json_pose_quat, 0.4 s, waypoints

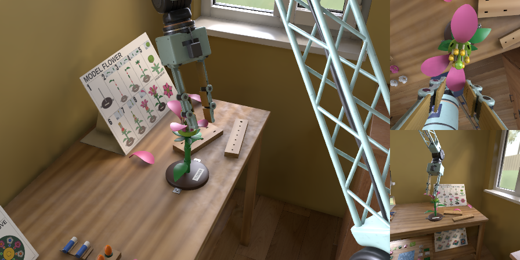R 561 -400 257, -35 22 -91, -52 -85 -1, 44. Base. Camera 181 591 943, 31 -77 -57, -93 -38 1
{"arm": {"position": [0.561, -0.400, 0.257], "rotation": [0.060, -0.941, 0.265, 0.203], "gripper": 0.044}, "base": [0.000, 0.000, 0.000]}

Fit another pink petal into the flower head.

{"arm": {"gripper": 0.059}}
